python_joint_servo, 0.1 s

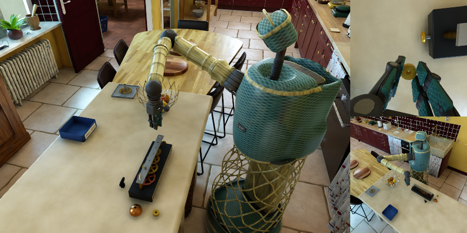R joints 132 66 50 130 102 79 -57, 553 -304 119, 1 1 -100, 91 41 1, 25. Torso joints 642. Base. Camera 990 737 1037, -38 -70 -61, -88 48 0
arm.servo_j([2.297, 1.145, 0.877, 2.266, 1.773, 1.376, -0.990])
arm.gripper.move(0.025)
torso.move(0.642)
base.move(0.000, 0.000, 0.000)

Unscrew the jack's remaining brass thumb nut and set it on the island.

arm.servo_j([2.303, 1.191, 0.843, 2.270, 1.736, 1.380, -0.624])
arm.gripper.move(0.015)
